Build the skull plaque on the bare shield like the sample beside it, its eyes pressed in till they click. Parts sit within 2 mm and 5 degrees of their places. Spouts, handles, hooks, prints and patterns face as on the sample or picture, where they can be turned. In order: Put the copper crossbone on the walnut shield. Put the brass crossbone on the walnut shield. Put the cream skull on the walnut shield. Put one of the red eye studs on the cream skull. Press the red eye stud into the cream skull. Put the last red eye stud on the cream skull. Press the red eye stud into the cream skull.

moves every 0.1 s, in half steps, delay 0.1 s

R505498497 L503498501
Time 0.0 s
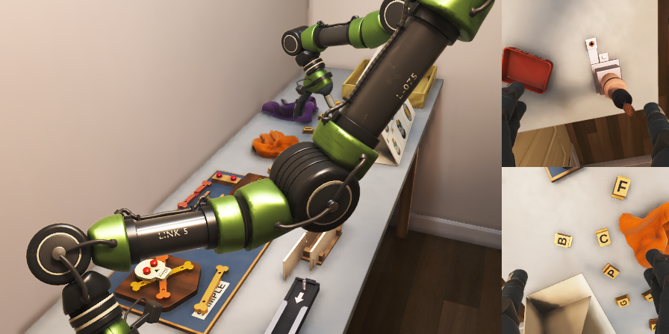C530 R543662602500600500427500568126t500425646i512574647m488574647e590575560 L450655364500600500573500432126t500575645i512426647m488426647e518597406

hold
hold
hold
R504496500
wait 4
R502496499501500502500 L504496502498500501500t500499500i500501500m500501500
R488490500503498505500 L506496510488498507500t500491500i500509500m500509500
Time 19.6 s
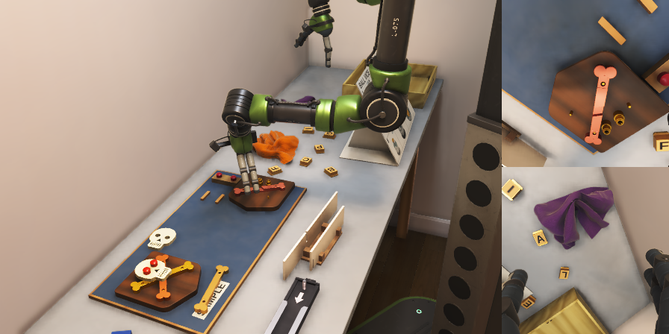C530 R550644705480595523437469571126t500425646i512574647m488574647e608573640 L489683554508599490485511598126t500593634i512408636m488408635e570616519

L471496360504522504500t500488506i500509504m500504501
L471496358504522504500t500496502i500503501m500503501
L471496358504522502500t500492503i500507503m500507503
L471496358504522502500t500486506i500511505m500513506
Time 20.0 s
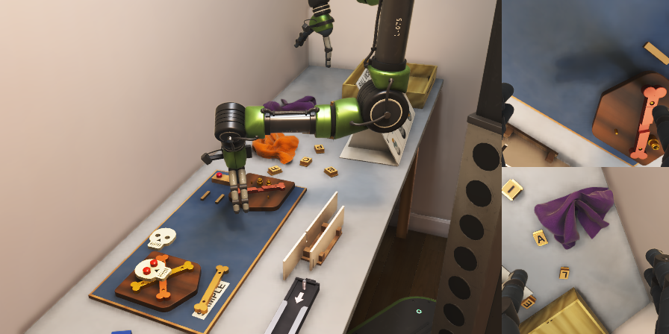C530 R550644704480595523437469571126t500425646i512574647m488574647e608573640 L484682533505600492496508600126t500582641i512418641m488416640e568616519

L471496358504522502500t500480507i500515506m500517507
L469496356503522503500t500505498i500497499m500498500
L469498356503522503500t500515494i500489496m500490496
L472498356504522502500t500516494
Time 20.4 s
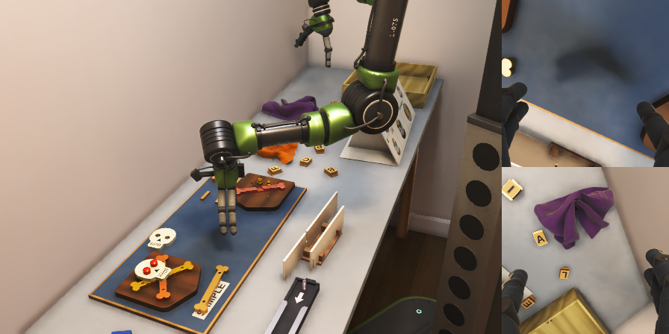C530 R550644705480595523437469571126t500425646i512574647m488574647e608573640 L479682511503600495507505600124t500569646i512428646m488428646e560616516

L472500356504522502500
L471502358504522502500
L472506359504522502500
L473510369504520502500
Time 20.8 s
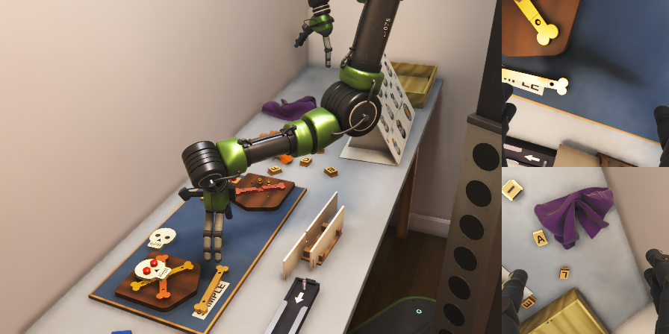C530 R550644704480595523437469571126t500425646i512574647m488574647e608573640 L474682489501600497519502598126t500585640i512417641m488417641e548613508

L477514385504518502500
L484518413504514502500
L492520445501510501500
L498518472
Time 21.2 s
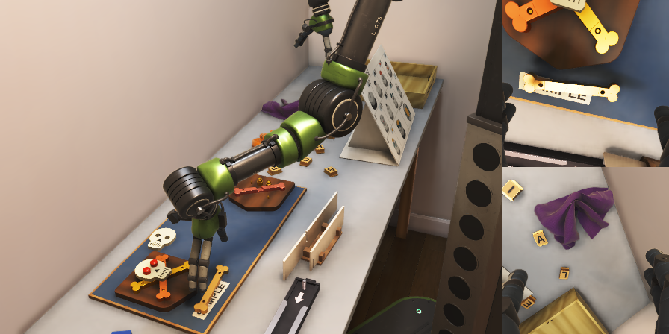C530 R550644704480595523437469571126t500425646i512574647m488574647e608573640 L470685470501600500529500596126t500585640i512417641m488417641e536607497

L500514489
L502508496
L501504499
hold
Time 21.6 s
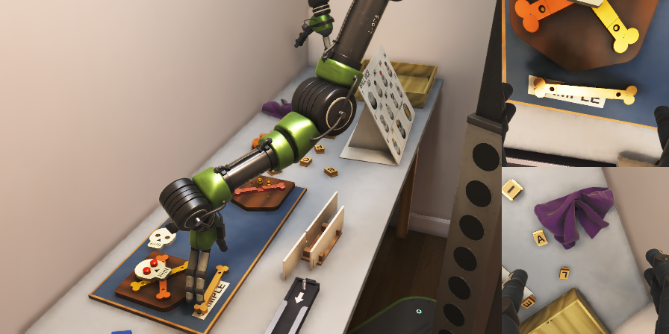C530 R550644704480595523437469571126t500425646i512574647m488574647e608573640 L469688467500600500531500595126t500585640i512417641m488417641e533605494

hold
hold
hold
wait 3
L501498501
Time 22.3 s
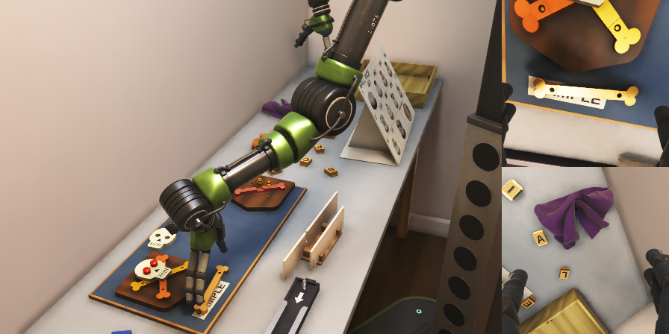C530 R550644704480595523437469571126t500425646i512574647m488574647e608573640 L469688467500600500531500595126t500585640i512417641m488417641e533605494

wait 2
L503508500
L506518500
L506528500
L504532499
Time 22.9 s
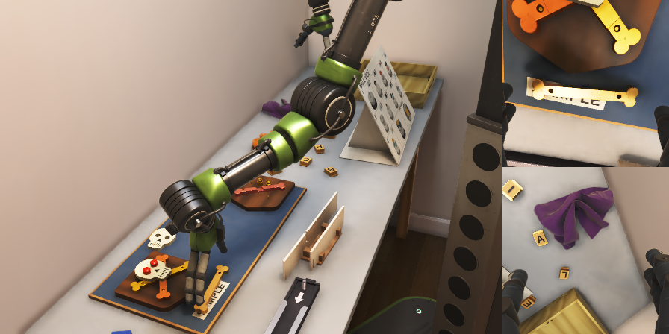C530 R550644704480595523437469571126t500425646i512574647m488574647e608573640 L469689467500600500531500595126t500585640i512417641m488417641e532604494

L503532500
L503530500
L503524500
L503520500
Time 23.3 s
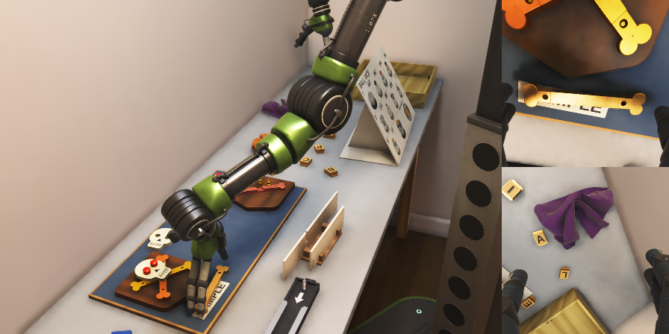C530 R550644704480595523437469571126t500425646i512574647m488574647e608573640 L469694467500600500531500595126t500585640i512417641m488417641e530603493

L503514500
L501508499
L501504499
hold
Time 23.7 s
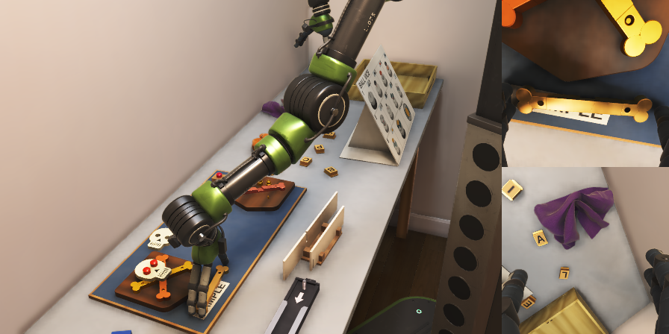C530 R550644704480595523437469571126t500425646i512574647m488574647e608573640 L469697467500600500531500595126t500585640i512417641m488417641e528602492

hold
Lt500494503i500506503m500502502
Lt500493504i500507504m500503503
Lm500504503
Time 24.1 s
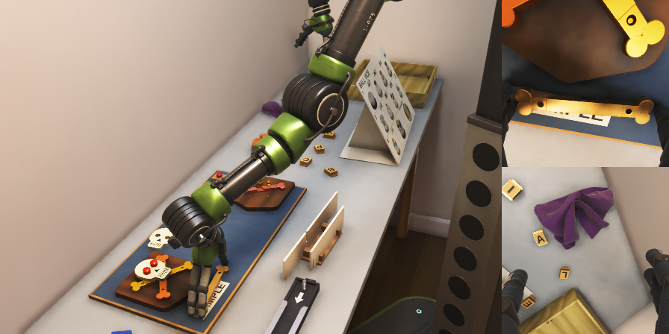C530 R550644704480595523437469571126t500425646i512574647m488574647e608573640 L469698467500600500531500595126t500584641i512417642m488417641e528602491

Lt500498501i500505503m500507504
Lt500501499i500501500m500508503
Lt500497501i500503501m500503501
Lt500492503i500505502m500504501
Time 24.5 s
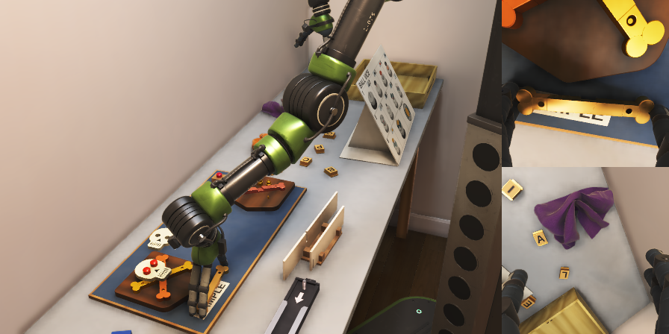C530 R550644704480595523437469571126t500425646i512574647m488574647e608573640 L469698467500600500531500595126t500581642i512421644m488422645e528602491

Lt500488505i500508503m500506502
Lm500508503
Li500509504
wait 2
L503490500
L503480500
L503466503500498500500
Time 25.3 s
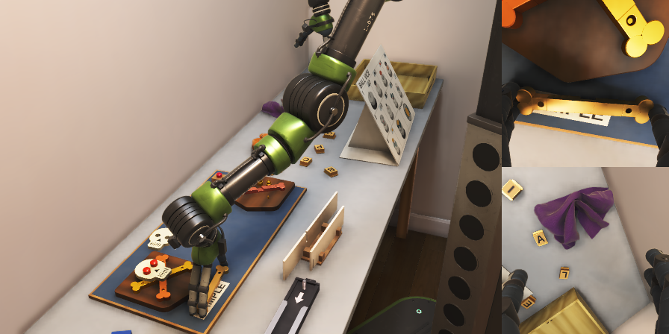C530 R550644704480595523437469571126t500425646i512574647m488574647e608573640 L469698467500600500531500595126t500578643i512422645m488422644e528602492

L507450510500494500500
L516440537500486500500
L525436567500478500500
L534442597500472500500
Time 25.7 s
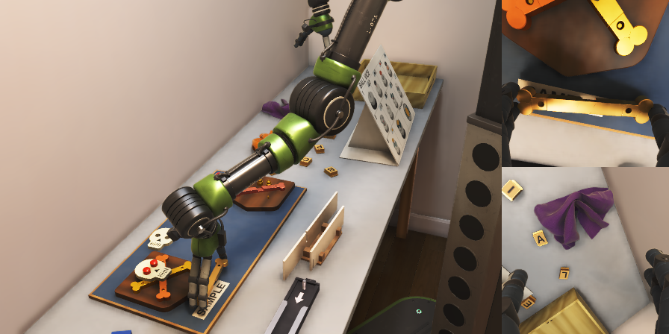C530 R550644704480595523437469571126t500425646i512574647m488574647e608573640 L470692469500600500529500596126t500578643i512422645m488422644e533605495

L540452619501470501500
L544462632501468501500
L545472636501468501500
L545480639501468501500
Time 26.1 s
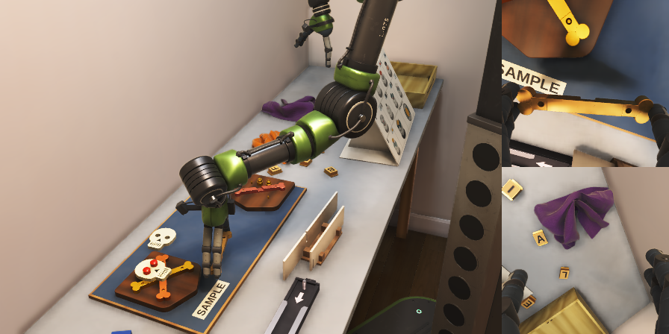C530 R550644705480595523437469571126t500425646i512574647m488574647e608573640 L475684485500600499514501599126t500578643i512422645m488422644e548613507

L545484639503468500500
L545490639503466500500
L545492639503466500500
L545496639501466501500
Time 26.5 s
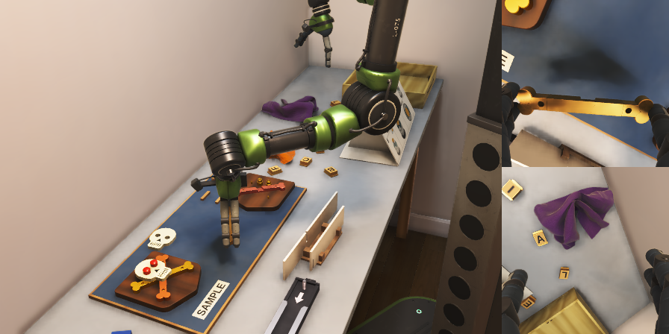C530 R550644704480595523437469571126t500425646i512574647m488574647e608573640 L481681507500600500496500600126t500578643i512422645m488422644e563616516

L546498640501468501500
L548502639501468501500
L548504639501468501500
L546508637503466500500t500490504i500507502
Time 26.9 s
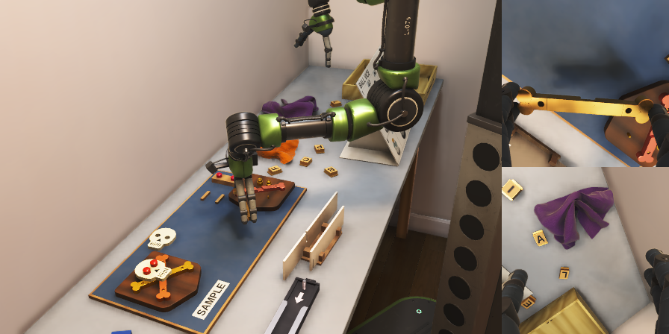C530 R550644705480595523437469571126t500425646i512574647m488574647e608573640 L488681529500600499478501598126t500578643i512422645m488422644e577616520

L545512636503466500500
L541516626503470500500
L534520613501474501500
L527520584501480501500
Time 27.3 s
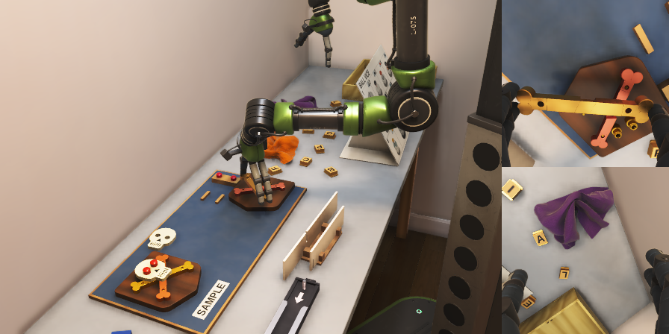C530 R550644705480595523437469571126t500425646i512574647m488574647e608573640 L495683550501600500461501592126t500578643i512422644m488422644e585615516

L518520557501486501500
L512518530501490501500
L507514513
hold
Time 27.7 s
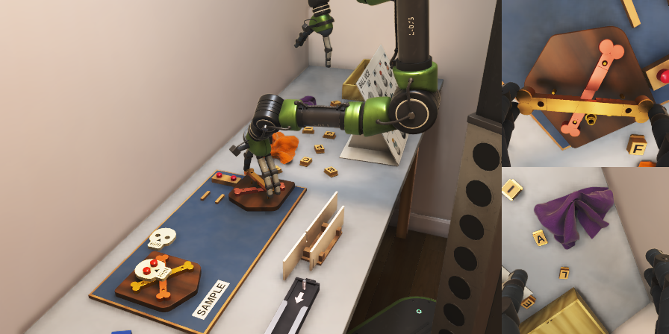C530 R550644705480595523437469571126t500425646i512574647m488574647e608573640 L498687561500600500453500588126t500578643i512422644m488422644e585615513

hold
L501500499
hold
hold
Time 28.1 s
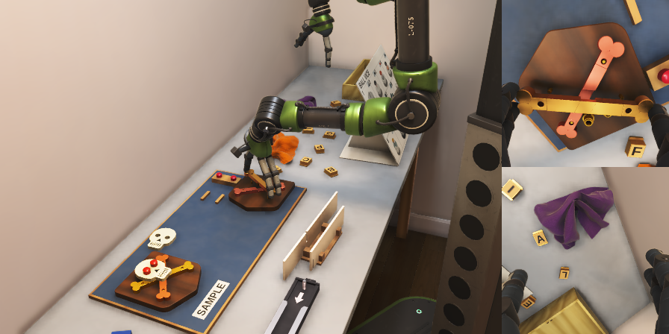C530 R550644705480595523437469571126t500425646i512574647m488574647e608573640 L498688562500600500451500587126t500578643i512422644m488422644e585615513

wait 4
L501498499
hold
hold
L499504499501502499500i500508503
L497510497
L497514497
L497514497
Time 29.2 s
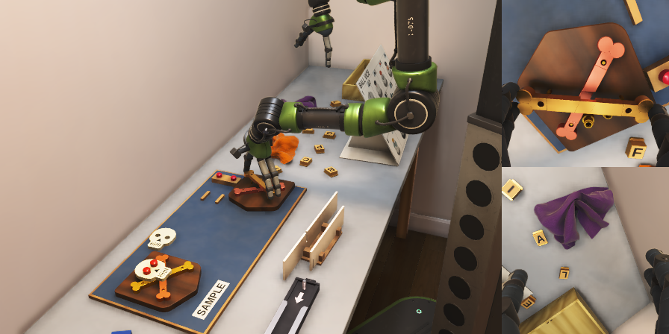C530 R550644705480595523437469571126t500425646i512574647m488574647e608573640 L498689562501600500452500588126t500578643i512422644m488422644e584615513

L500514497
L501516499
L501514499
L503512500
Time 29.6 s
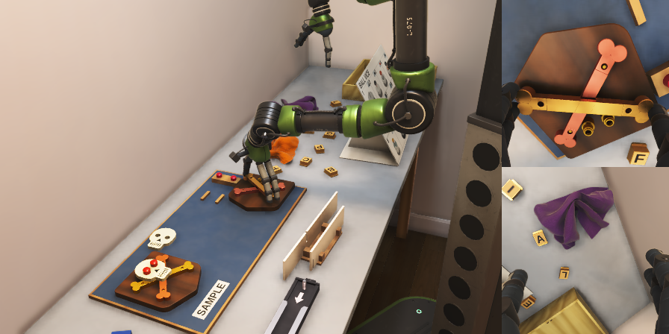C530 R550644705480595523437469571126t500425646i512574647m488574647e608573640 L497692561501600501452500588126t500578643i512422644m488422644e583615514

L501508499
L501506499
hold
hold
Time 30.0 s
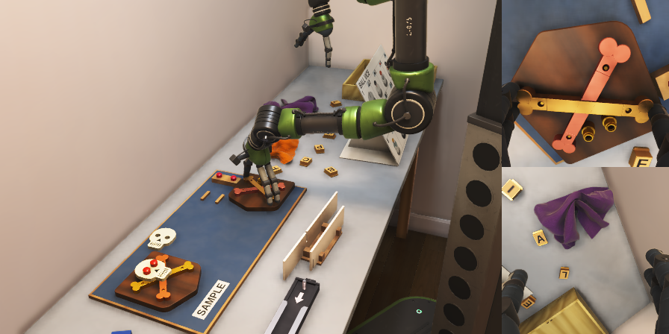C530 R550644705480595523437469571126t500425646i512574647m488574647e608573640 L497694561501600501452500588126t500578643i512422644m488422644e583615514

hold
Lt500493503i500506503m500506503
Lt500498501i500502501m500502501
L501498499t500501500i500499500m500499500
L501494499t500502499i500498499m500498499
L501488499t500503498i500497498m500497498
L501478499500502500500t500499500i500501501m500506503
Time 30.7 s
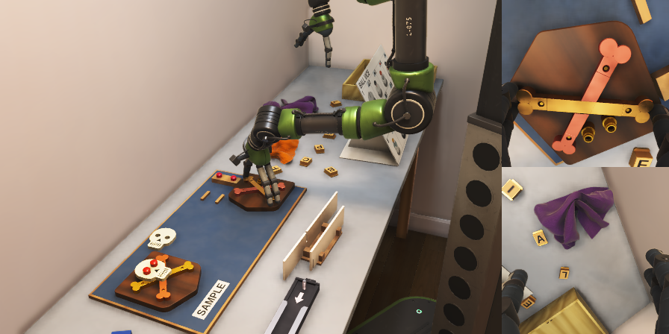C530 R550644705480595523437469571126t500425646i512574647m488574647e608573640 L497694561501600501452500588126t500580642i512420644m488420643e583615514

L500466497500516500500t500501500i500501501m500513504
L496456496500532500500t500502499i500501500m500513503
L486454488500556500500t500502499m500510501
L475458479500576500500m500512500
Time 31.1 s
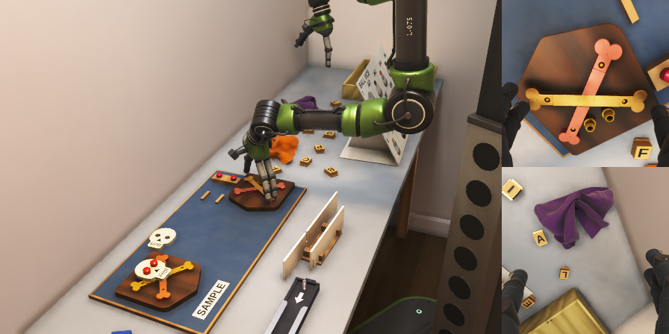C530 R550644705480595523437469571126t500425646i512574647m488574647e608573640 L497689561501600500461500592126t500582641i512421644m488432647e583615514

L464466473500590500500m500512500
L459472468500596500500i500499500m500512500
L454478466501598499500m500512500
L453480464501600499500i500499500m500512500
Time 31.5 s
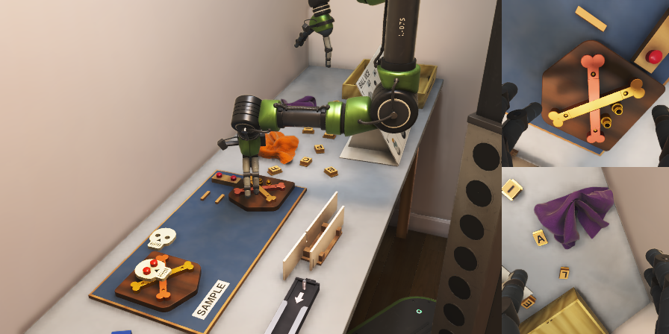C530 R550644705480595523437469571126t500425646i512574647m488574647e608573640 L492684557500600500506500600126t500583641i512420643m488446647e575616518

L453484464501600499500t500486506i500511504m500508501
L453486464500600500500t500496502i500504502m500502500
L456488465498594507500t500491503i500511503m500502500
L456488465499590517500t500487501i500513501
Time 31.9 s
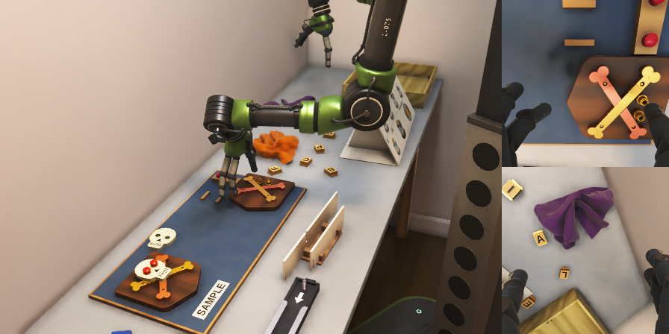C530 R550644705480595523437469571126t500425646i512574647m488574647e608573640 L484682552500600500556500583119t500576644i512425646m488454647e560616521

L459490465498586530500t500486501i500514501
L459492465496586539500t500488500i500512500
L459494465490590542500t500489500i500511500
L459494465484596542500t500488500i500511500
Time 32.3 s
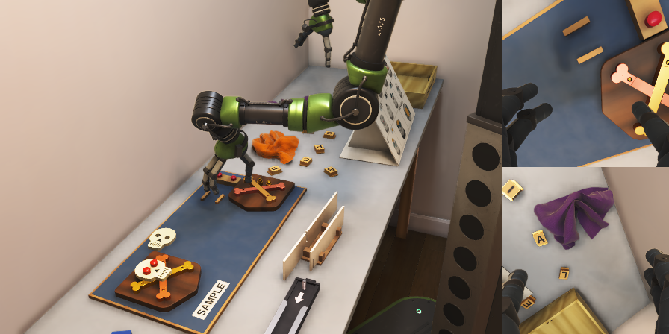C530 R550644704480595523437469571126t500425646i512574647m488574647e608573640 L476681546485599502587512548095t500560646i512442647m488455647e554615522

L456496465480606535500t500488500i500511500
L456496465475612526500t500495500i500504500m500505500
L453496464473616512500t500481499i500515500m500516499
L453498464469616499500t500499500i500501500m500501500
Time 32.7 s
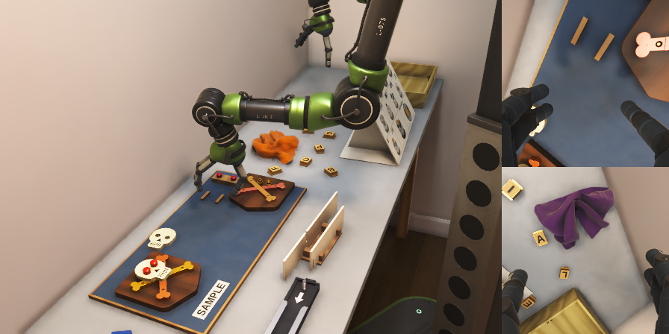C530 R550644704480595523437469571126t500425646i512574647m488574647e608573640 L469680541468595506595532493076t500548646i512452647m488458647e555615522

L452498463468612483500t500485498i500512499m500506499
L453498464468606472500t500505500i500498500m500491500
L450496464472596461500i500498500m500493500
L450498467475588455500
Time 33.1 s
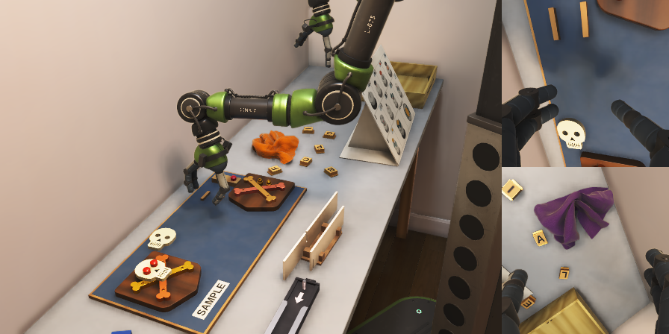C530 R550644705480595523437469571126t500425646i512574647m488574647e608573640 L461680535480598506575520437063t500540645i512460647m488461646e545613524

L452498466480586464500
L453498464485590478500
L455500463492596491500
L457500463497598497500
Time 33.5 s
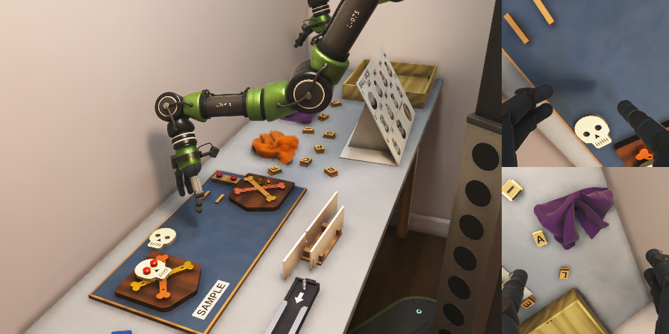C530 R550644705480595523437469571126t500425646i512574647m488574647e608573640 L453681530499600501539501408072t500545646i512457647m488456647e530607528

L457502463500600500500
L456504465500600500500
L455506463499600501500
L453508464499598501500
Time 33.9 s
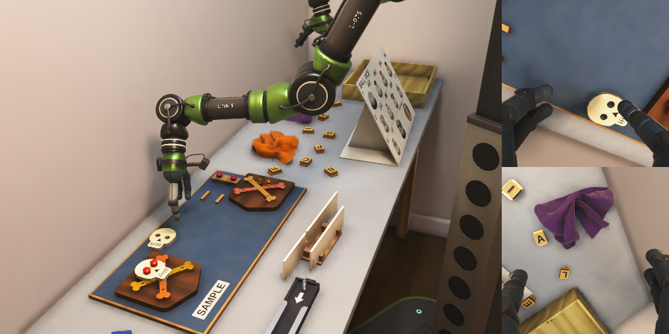C530 R550644704480595523437469571126t500425646i512574647m488574647e609574640 L446681524501600501486501401072t500545646i512457647m488456647e531607526

L453508464500598503500
L456510465500598503500
L461514468500592503500
L468516472500582503500
